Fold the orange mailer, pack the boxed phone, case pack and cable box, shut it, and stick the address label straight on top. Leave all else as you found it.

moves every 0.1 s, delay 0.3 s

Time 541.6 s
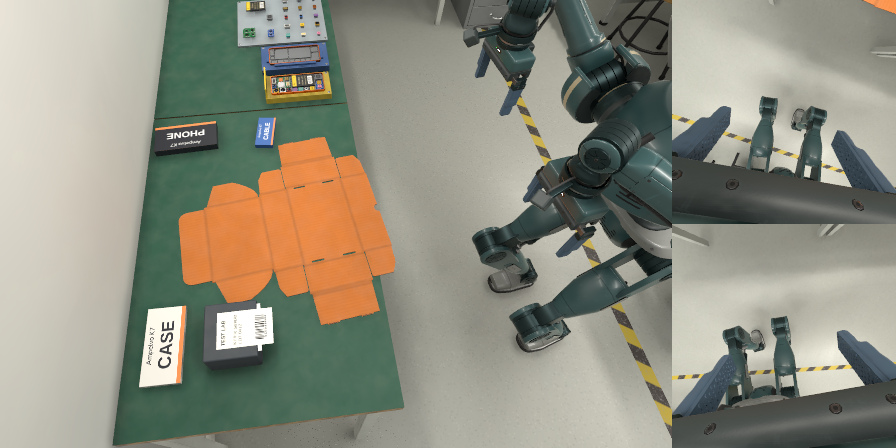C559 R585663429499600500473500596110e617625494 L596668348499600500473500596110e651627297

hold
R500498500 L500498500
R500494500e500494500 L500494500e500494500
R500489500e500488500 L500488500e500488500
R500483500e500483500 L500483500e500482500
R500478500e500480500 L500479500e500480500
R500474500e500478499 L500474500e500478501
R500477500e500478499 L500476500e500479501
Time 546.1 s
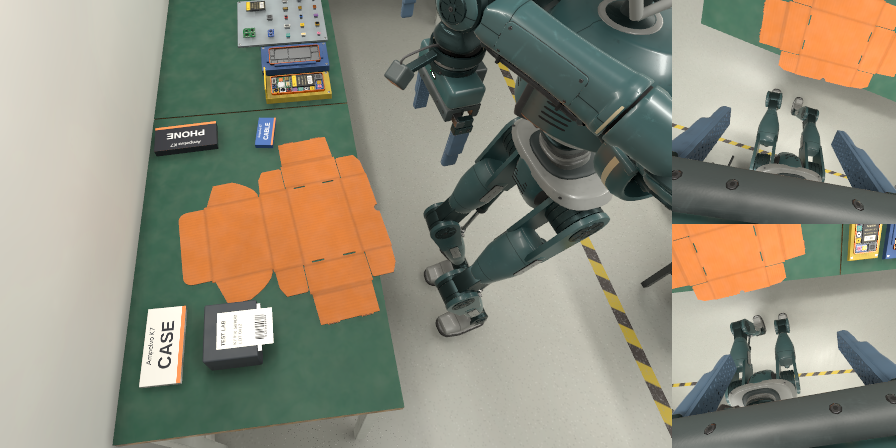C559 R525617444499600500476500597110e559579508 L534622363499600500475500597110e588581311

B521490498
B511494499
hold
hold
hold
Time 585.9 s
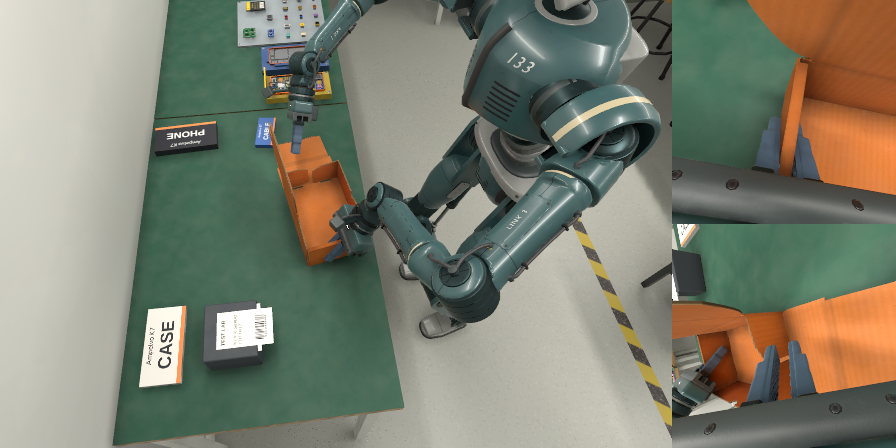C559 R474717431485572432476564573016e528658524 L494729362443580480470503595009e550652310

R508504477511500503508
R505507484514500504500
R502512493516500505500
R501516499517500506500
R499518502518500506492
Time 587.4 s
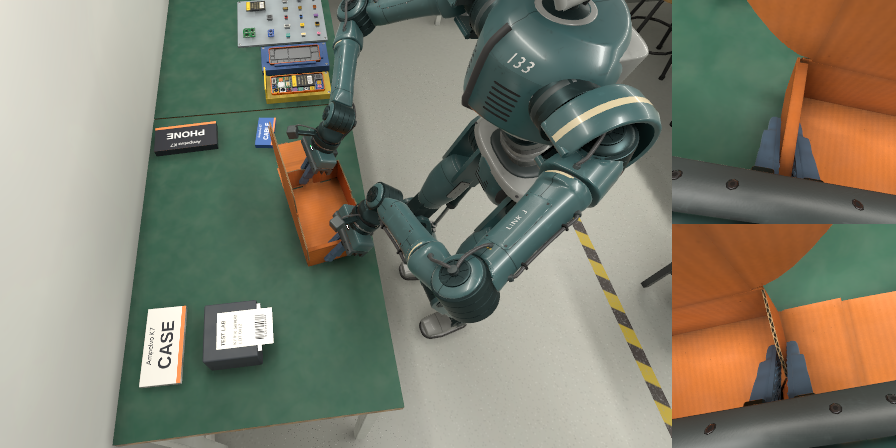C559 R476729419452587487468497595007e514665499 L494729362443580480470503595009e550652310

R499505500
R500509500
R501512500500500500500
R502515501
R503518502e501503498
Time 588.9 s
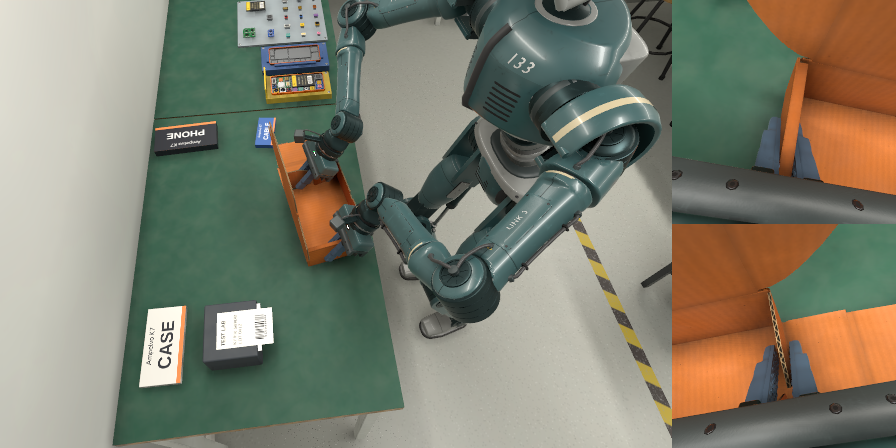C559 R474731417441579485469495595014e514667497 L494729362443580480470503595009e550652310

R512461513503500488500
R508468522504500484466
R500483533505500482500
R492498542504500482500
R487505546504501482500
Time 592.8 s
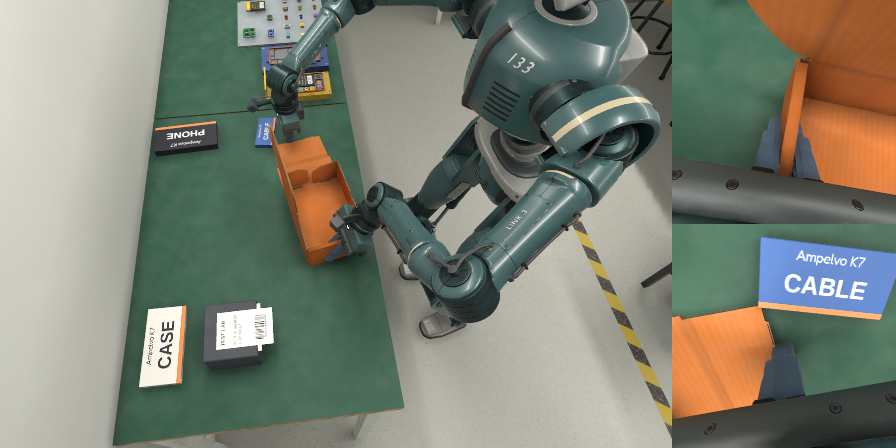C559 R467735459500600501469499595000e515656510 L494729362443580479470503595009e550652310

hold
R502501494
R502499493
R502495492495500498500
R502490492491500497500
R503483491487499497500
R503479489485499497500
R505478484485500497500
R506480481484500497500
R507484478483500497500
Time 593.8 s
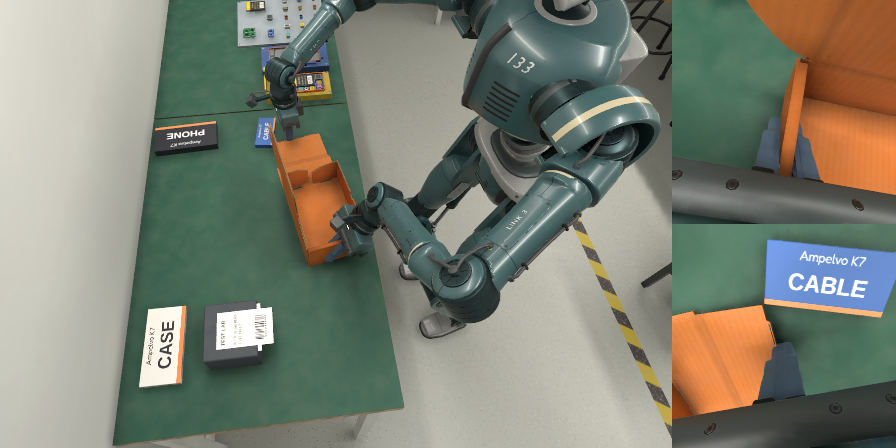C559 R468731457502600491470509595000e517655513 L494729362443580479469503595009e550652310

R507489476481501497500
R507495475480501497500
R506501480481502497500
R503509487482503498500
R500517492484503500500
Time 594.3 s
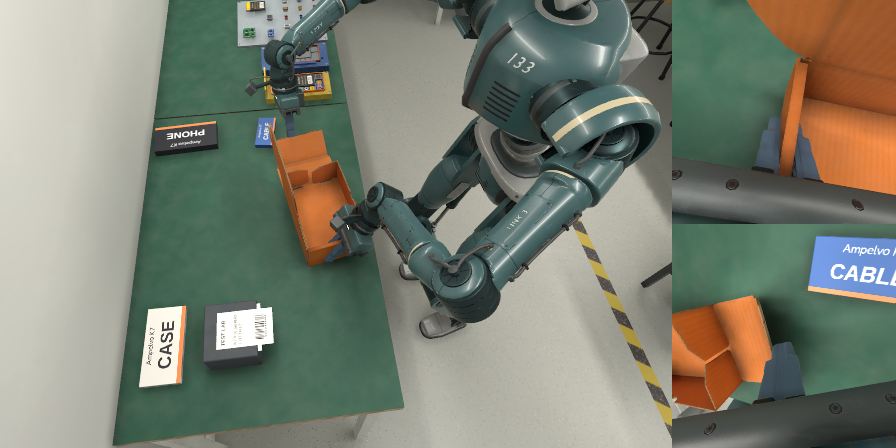C559 R470722450506594466471534589000e521654518 L494729362443580479469503595009e550652310

R498520497490504504500
R498518498495505506500
R501503494
R504486489499502501510
R504479485497503502507
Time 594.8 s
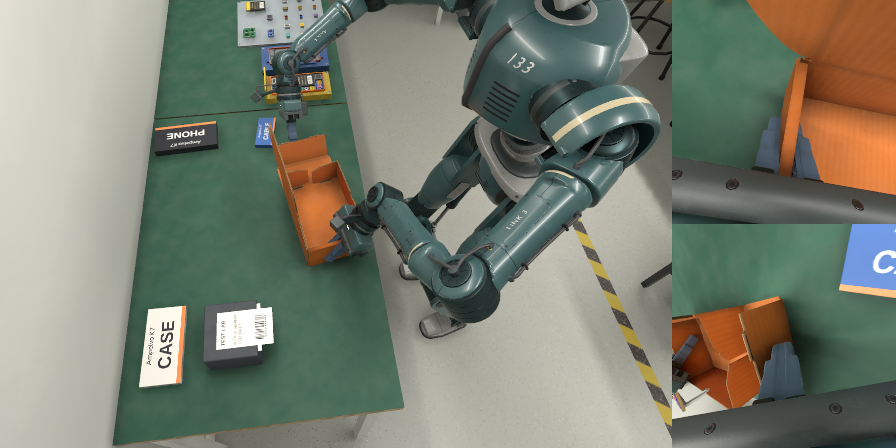C559 R471727443504578438475561575000e526661520 L494729362443580479470503595009e550652310

R504479483495504504512
R504482481495505506500
R505486479497506506514
R506490476498506506500e498495500
R506493474498506506511
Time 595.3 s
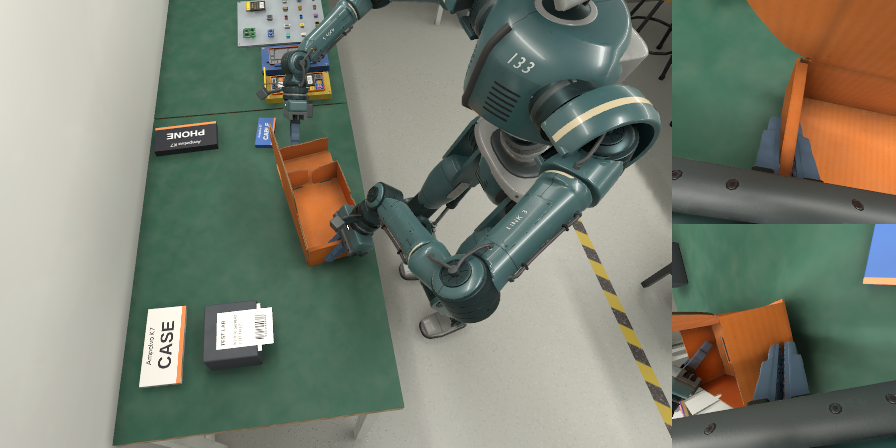C559 R473721438494575434476564573008e528660523 L494729362443580479469503595009e550652310

R507497473500503505500
R508500473502501502500
R505502483503500501500
hold
hold
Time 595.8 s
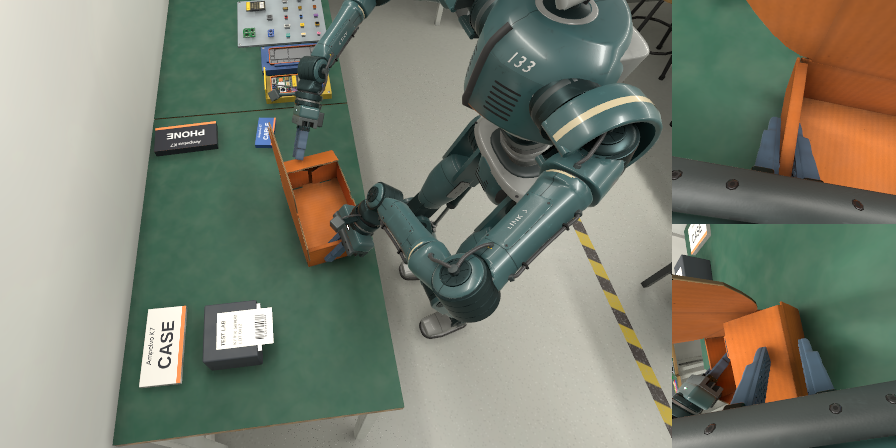C559 R476716425479570432476564573032e527659523 L494729362443580479469503595009e550652310

hold
R503505491506500501500
R506508483512499503516
R505512485516499504500
R502516493518500505517
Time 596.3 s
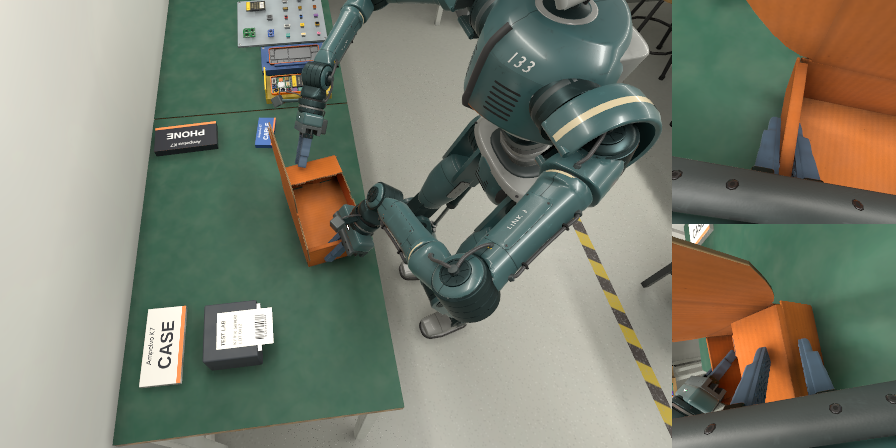C559 R477716420479571433475562574032e525660520 L494729362443580479469503595009e550652310

R500521498519500506500
R499521502519500506490
R498519505518500506500
R497516507518500506479
R496512507516501507500
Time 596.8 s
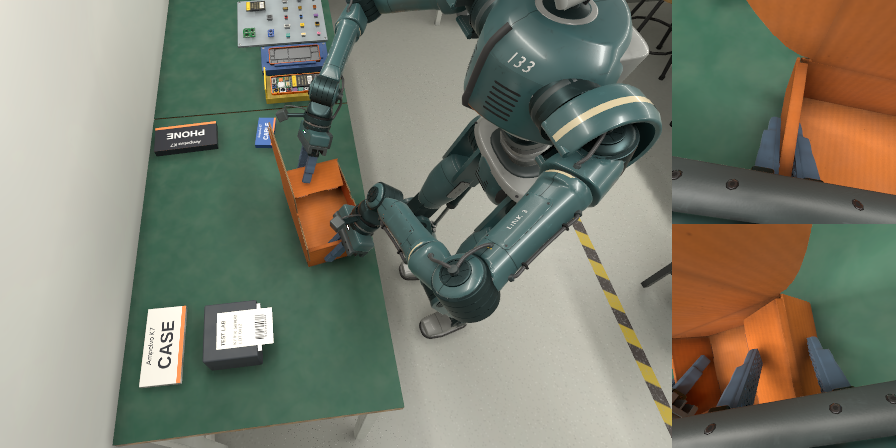C559 R479720415473583452471541587050e519663509 L494729362443580479469503595009e550652310

R496509507514501509482
R495504506511500513500
R494502505507500515490
R493500502502500515492
R493500500498500513500
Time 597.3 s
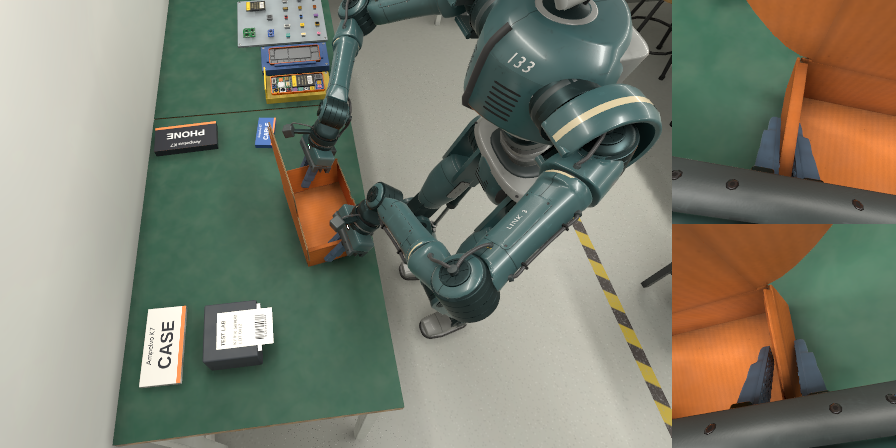C559 R478728417460590482469505595020e515665500 L494729362443580479470503595009e550652310

R495501499498500509500
R496503500
R497507500
R498511500
R498516500
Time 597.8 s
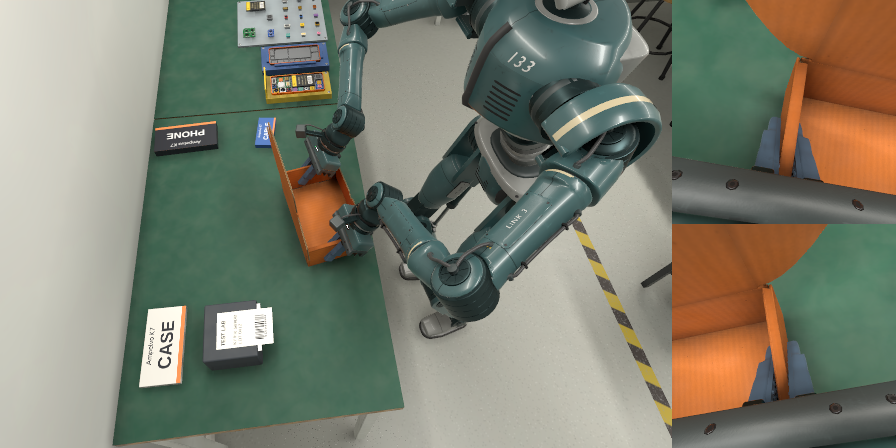C559 R476728418442580484468496595009e516668500 L494729362443580479469503595009e550652310

R498520500
R498523500e498504492
R499524501e497502492
R499524501e498504492
hold
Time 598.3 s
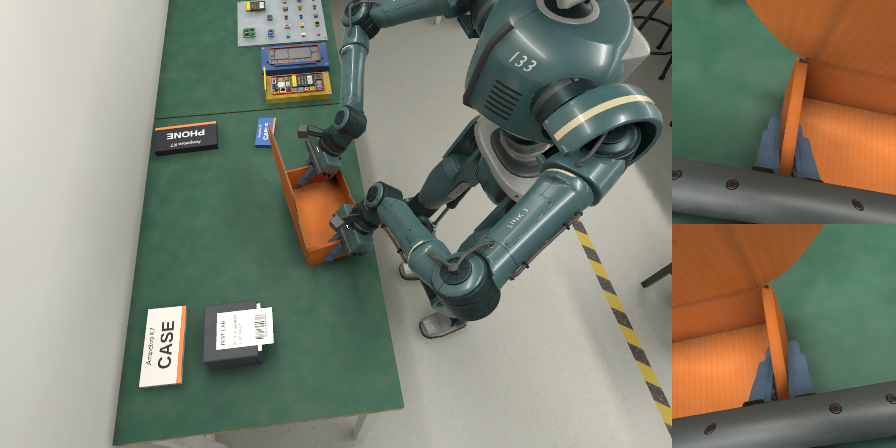C559 R476729418440578483469496595009e517668500 L494729362443580479469503595009e550652311

hold
hold
R499511500 L498501498496500500505
R499503500 L496500497
R499501500
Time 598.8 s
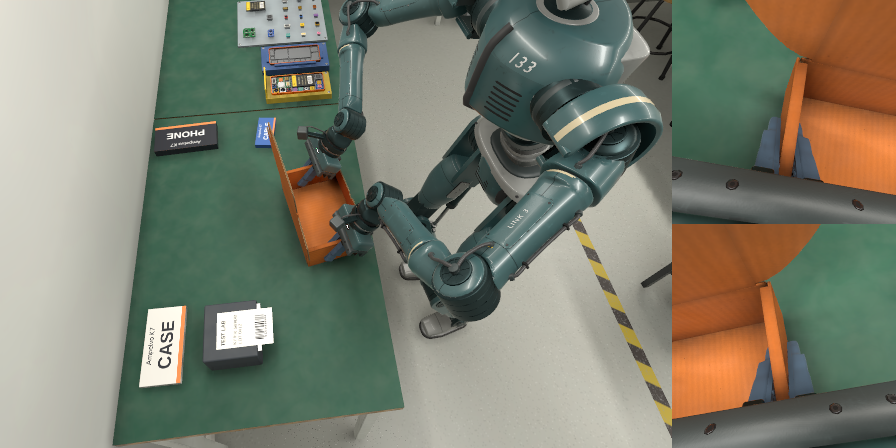C559 R476730418440579483469496595009e515666499 L494729362443580479469503595009e550652310

R498500500
L497500497497499501500
hold
hold
hold
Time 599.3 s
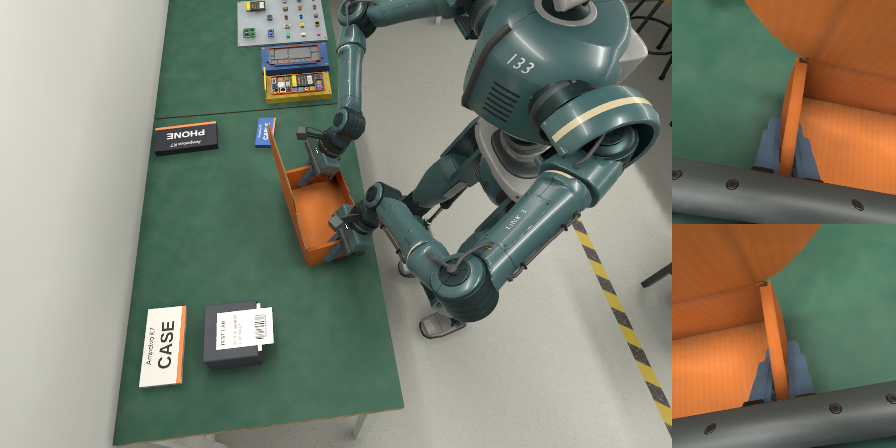C559 R475730418441579484469496595009e515666499 L493729362443579479470503595010e550652310

R500501500 B503498500
B513492500
B527485500
B539478500
B546473500
B548472500
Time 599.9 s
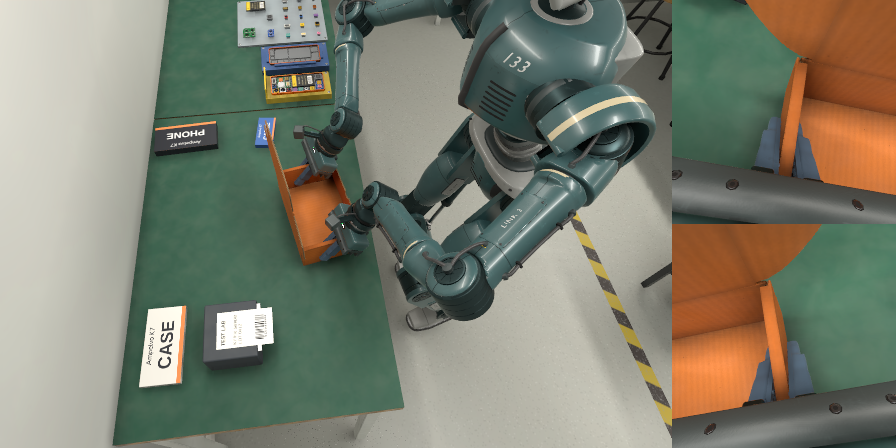C559 R472729419440579484469496595009e512666500 L490728363442579479470503595009e548652311

B545474501
B537478501
B526485500
B512493500
hold
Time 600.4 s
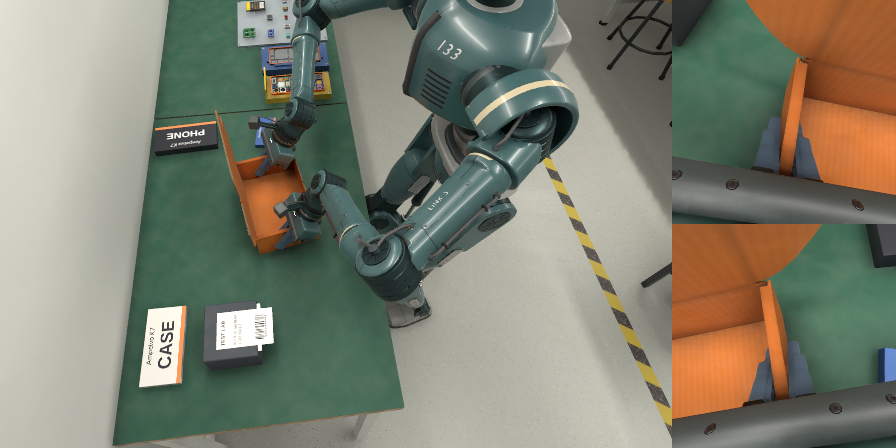C559 R444730427441579484469496595009e486666507 L462729370443579479470503595009e522652318

hold
hold
hold
hold
R500499500500500500513 L500499500500500500513
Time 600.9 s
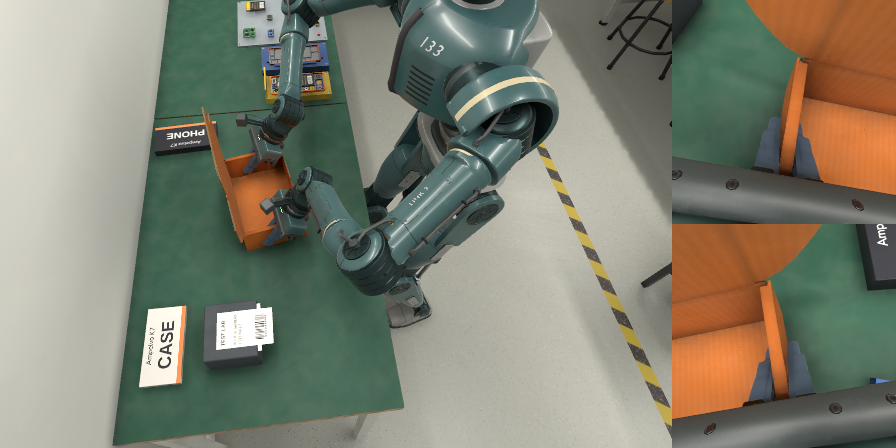C559 R439729428441579484469496595009e478666509 L457728372442579479469503595009e514652321

R500498500500500500525 L500498500500500500525
R499497500 L501496501
R501494500 L502493502
R507476503 L507479503
R512459508 L512464502
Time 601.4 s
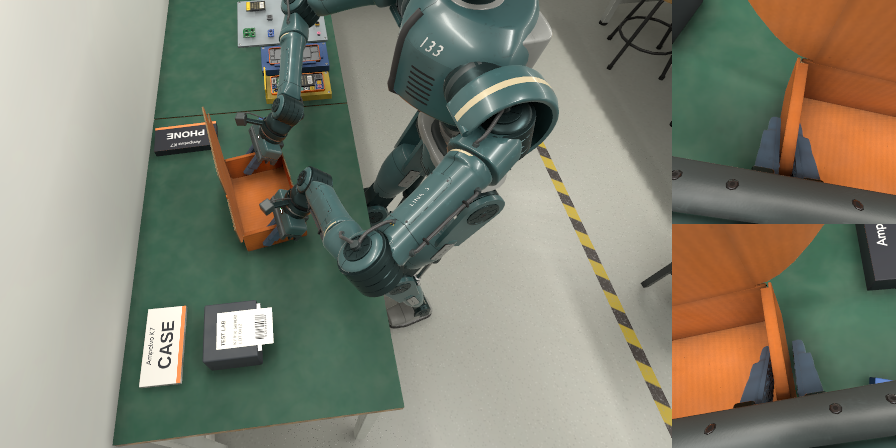C559 R439729429441579484469496595024e478666509 L457728372442579479469502595009e514652320

R510457520501501497500 L517459498500500499500
R504465532501502494540 L521463493501500496528
R496479543501503492540 L524472488503500491500
R490491549502504491540 L527480484505499487500
R488496551502504491540 L529485481506499485500
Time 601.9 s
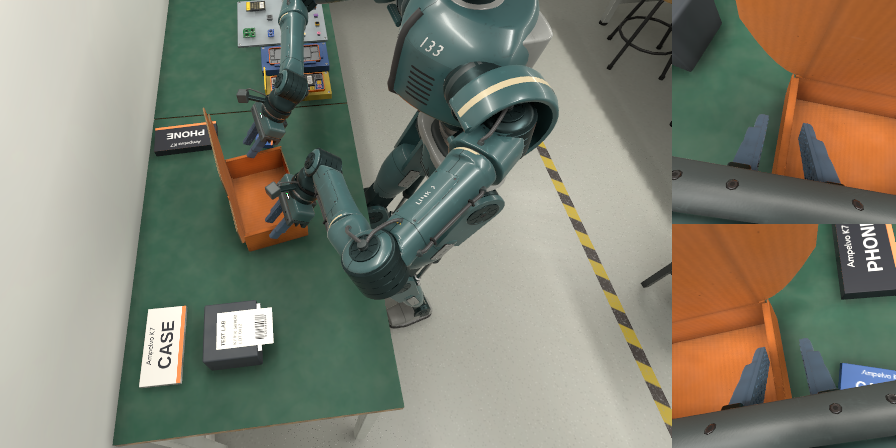C559 R443713435443581485469496595035e478659515 L463713372443580479470503595039e516645317

R485497550501504491540 L529488479506499484500
R476498542501504491540 L529489478506500484500
R465500530502503491532 L529489478506500484500
R456501512502503491500 L529489477506499484500
R451502496502504491500 L529488478505499484500
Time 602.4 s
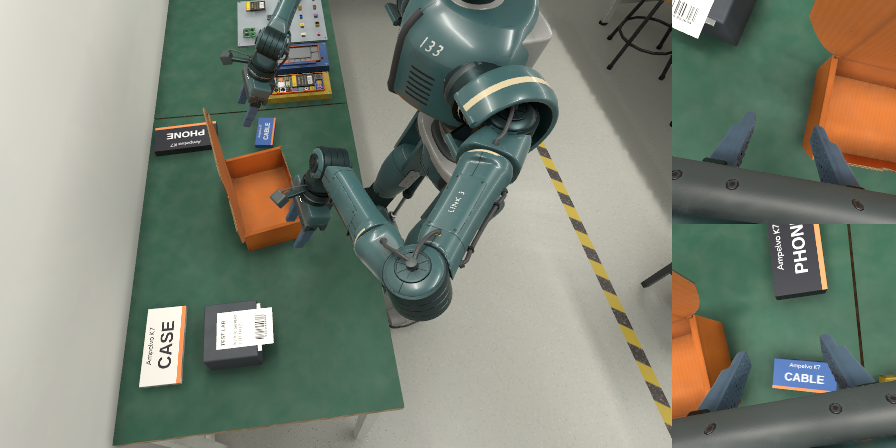C559 R438708458455589490475499597075e487648534 L477703363463592486469502595060e529635305

R450503488502504491500 L530488478505499484500
R451504487502503491500 L528489479506500485500
R453510487501503493500 L517493488504500490500
R459516489501503495500 L505498496
R475513493
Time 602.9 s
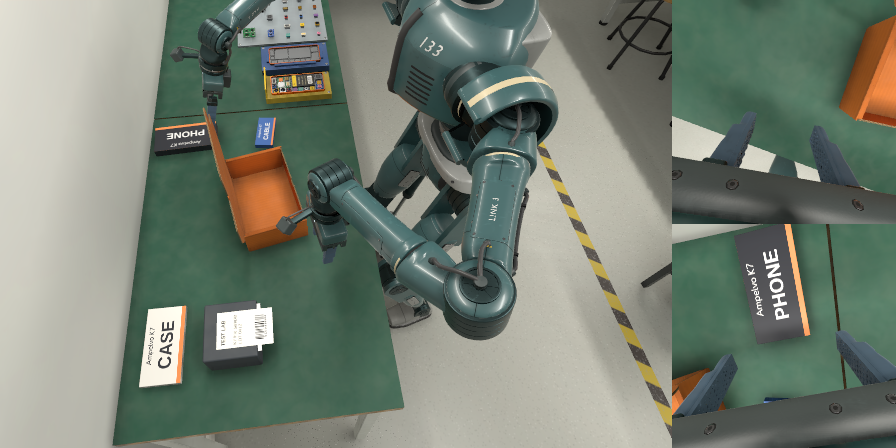C559 R412709463473596495482500598107e478647524 L495696350494600498469500595060e546630297

R491505497501500500500 L500500500
hold
hold
R500501500
hold
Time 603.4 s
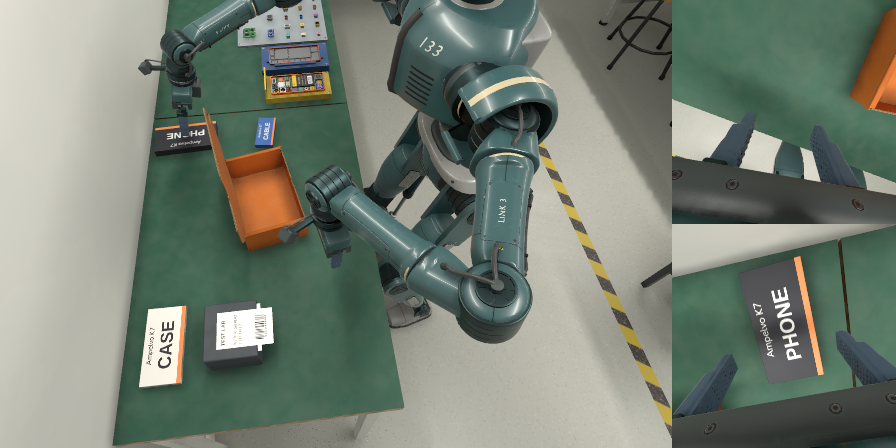C559 R399714460480598497485500599107e470649505 L498695348500600500469500595060e551629296

hold
R501501500
hold
hold
hold
R497515500
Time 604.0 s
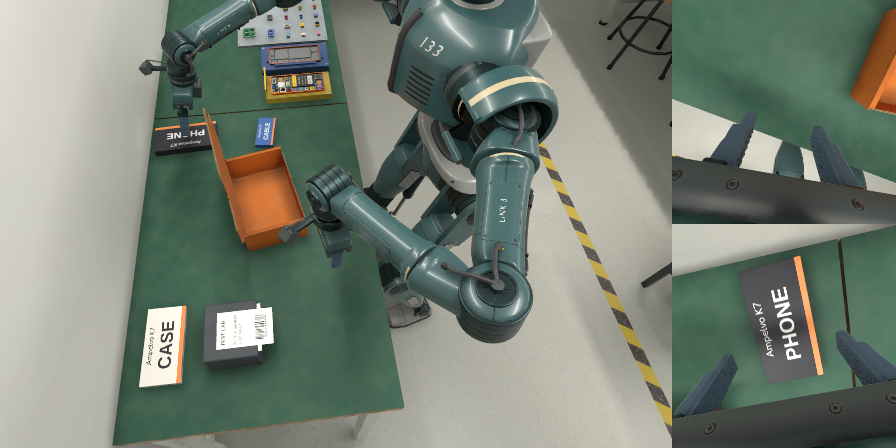C559 R399714460479598497485500599107e470649505 L497695348500600500469500595060e551629295

R493530499
R491538498
R492535499
R494528499
R496519499
R498510499
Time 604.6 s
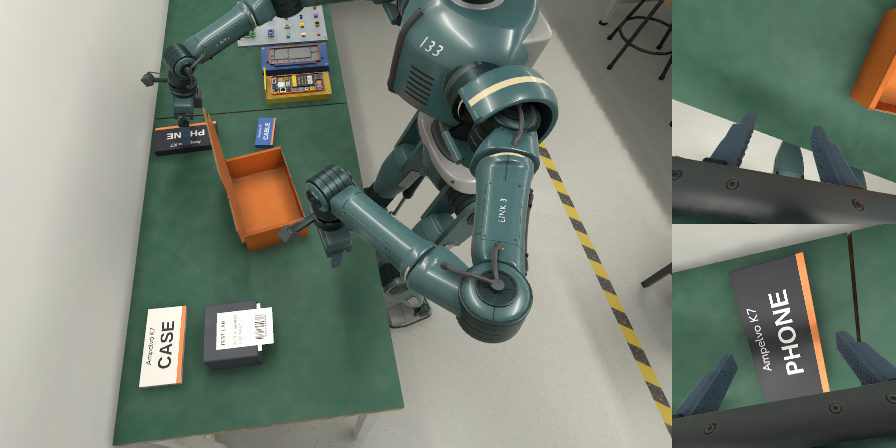C559 R396724460480598497485500599107e470653500 L497695348500600500469500595060e551629296

hold
hold
R500500500500499500475
hold
hold
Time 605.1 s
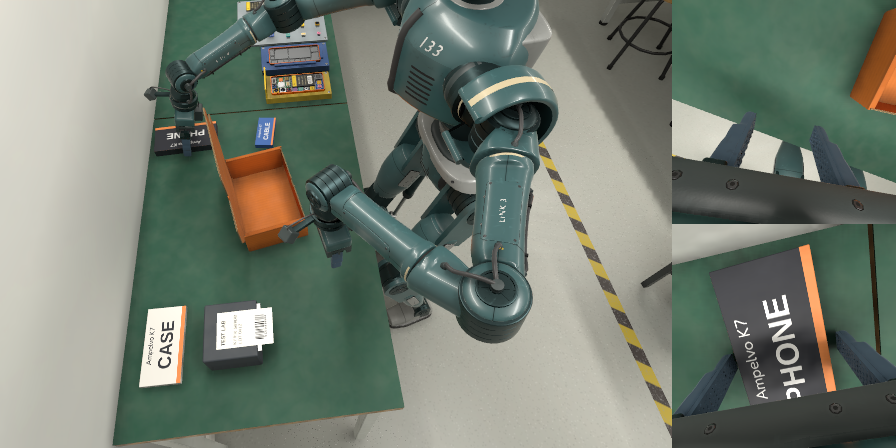C559 R395734459480598497485500599107e470657493 L497695348500600500469500595060e551629296

R500499500
hold
hold
hold
R500499500500501500493
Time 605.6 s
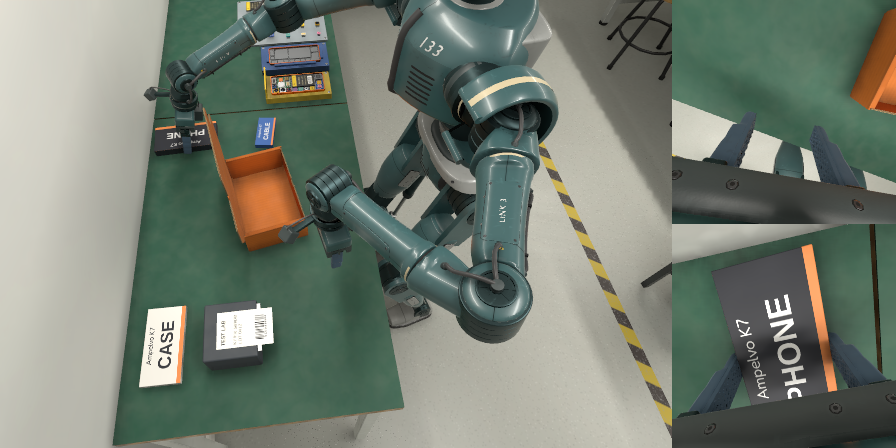C559 R395734459480598497484500599088e470657493 L497695348500600500469500595060e551629295

R500497500500501500504
R500483500500500500500
R500467500
R500459500
R500459500
R500460500
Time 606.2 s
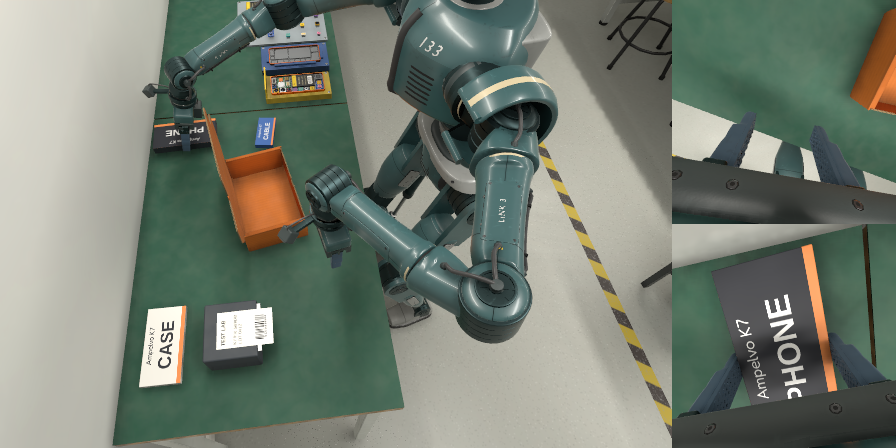C559 R395729459480598497484500599088e470656495 L497695348500600500469500595060e551629296

R500463500
R500477500
hold
R501500500
hold
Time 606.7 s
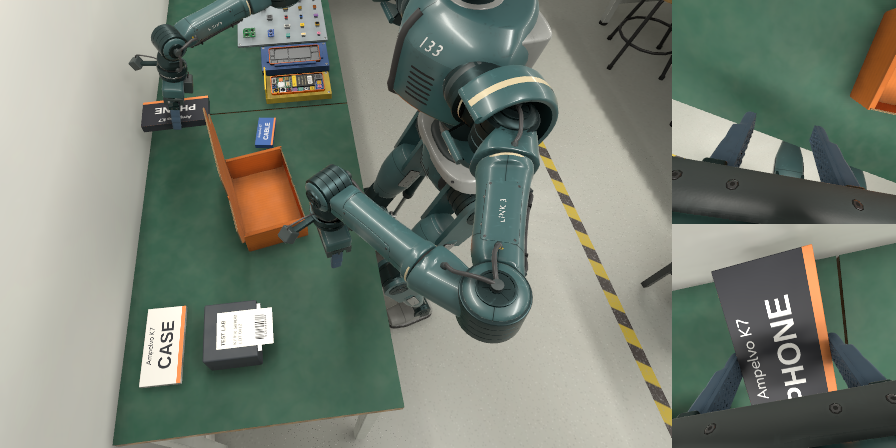C559 R394708459479598497484500599088e468647501 L497695348500600500469500595060e551629296

hold
R517500504500506500500 L500500498
R534500508500513500500 L500501496
R541499511500517500500 L501500497
R541499510500518499500
R540500510500518499500
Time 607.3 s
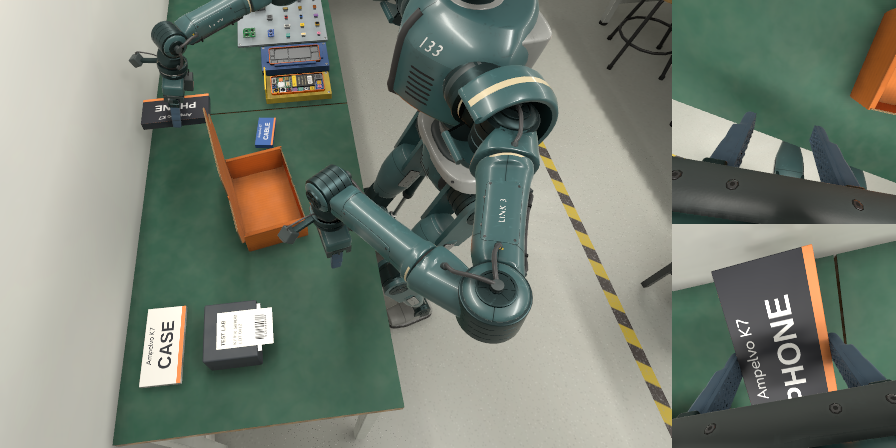C559 R397708460479598498488500599088e469646505 L497695348500600500469500595060e551629295

R540500510500518499500
R541499509500518499500
R541499507500518499500
R539499499500518499500
R536500489500518499500
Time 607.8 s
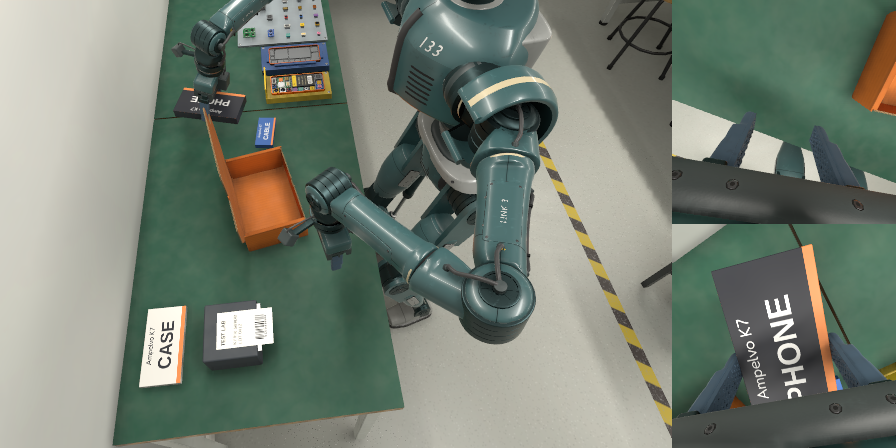C559 R419708465479598504520500598088e476646521 L497695347500600500469500595060e552629295

R528500477500518500500
R521499468500518500500
R516499463500518499500
R513499462500518499500
R512499463500518500500
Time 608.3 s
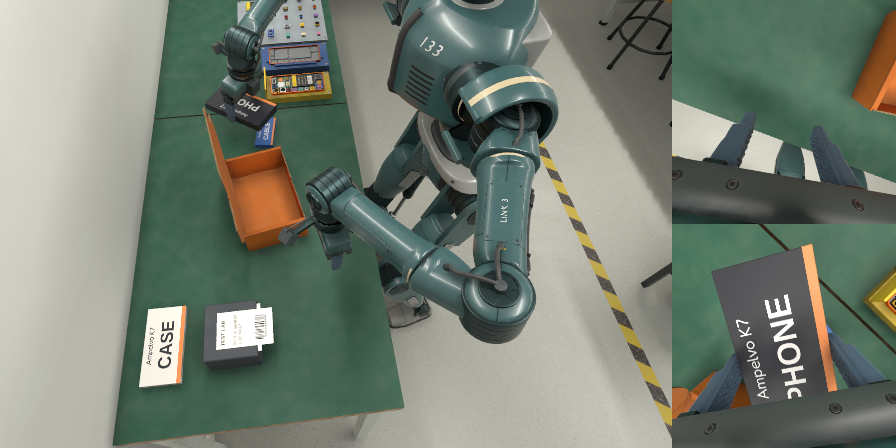C559 R438708462482598511552500585088e479648524 L498695347500600500469500595060e551629295

R513499463500518500500
R513499462500517500500
R512499462500517500500
R512499463500518500500
R513499462500517500500e495500461
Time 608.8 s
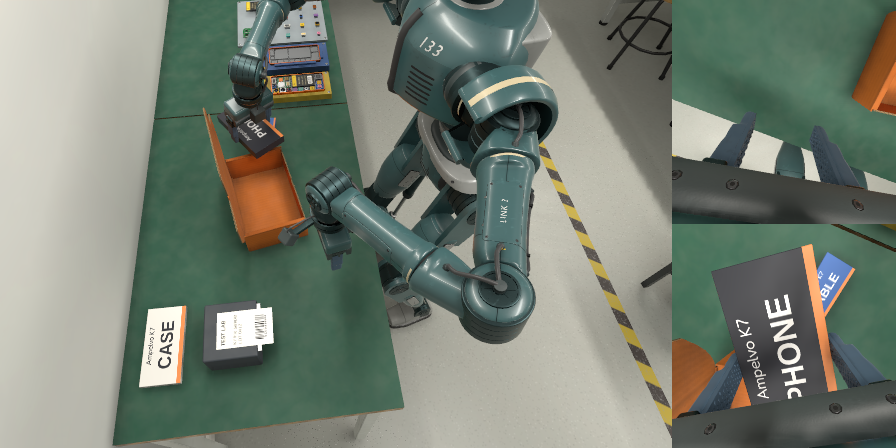C559 R446708441487598516578500563088e471652505 L497695347500600500469500595060e551629295

R513499460500514500500e495493459
R512500458500510500500
R512505455499505500500
R511511457
R506524473
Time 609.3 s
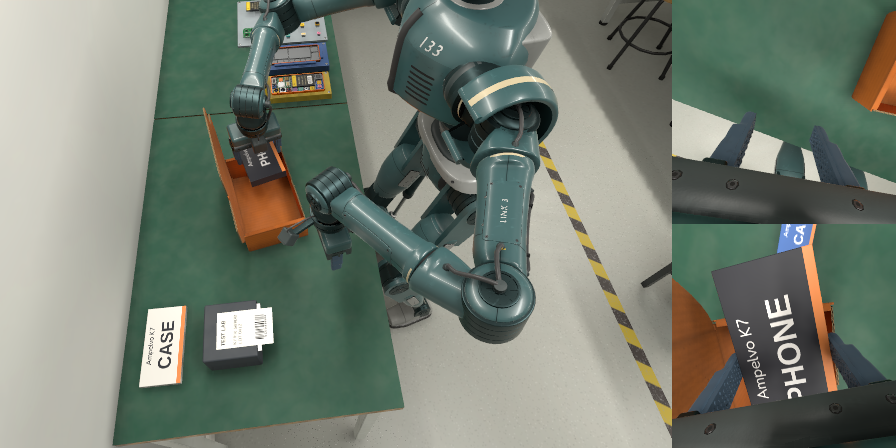C559 R452708420493598520593500536088e468653483 L497695347500600500469500595060e551629295

R501535491500500501500
R500541500
R500539501
R500531500
R500521500500500500510
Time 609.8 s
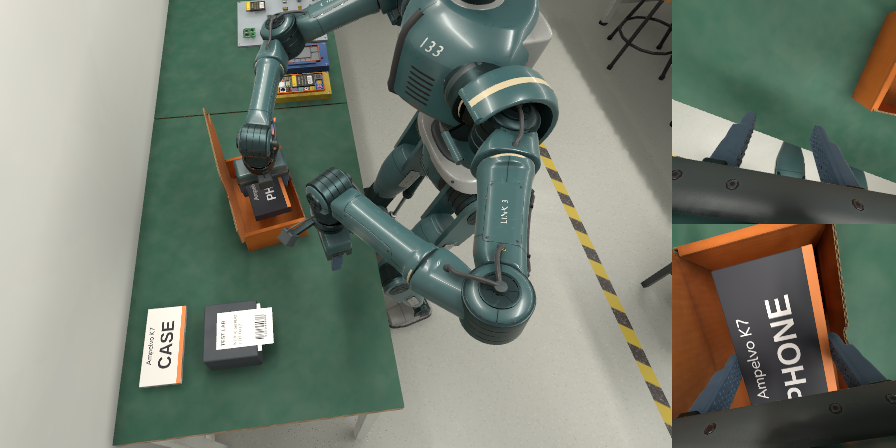C559 R456718403493598520595500531088e471658466 L498695347500600500469500595060e551629295

R500510500
hold
hold
hold
hold
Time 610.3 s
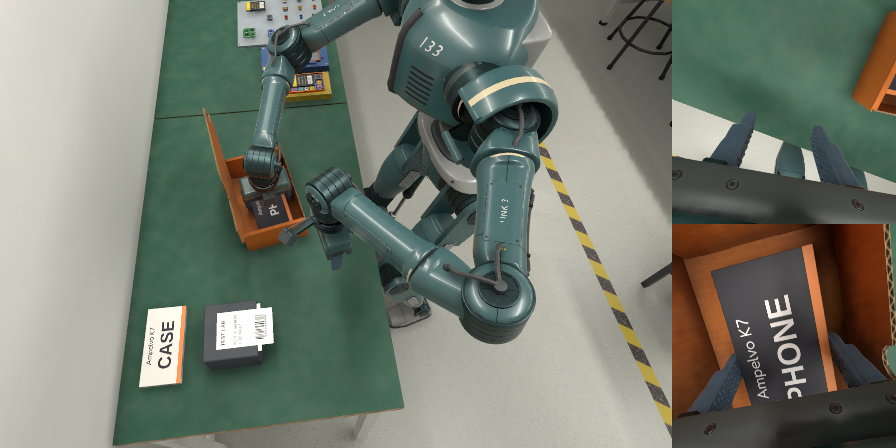C559 R456733403493598520595500532088e474664464 L497695347500600500469500595060e551629295

hold
hold
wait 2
R500497500
R501479501
R502460502
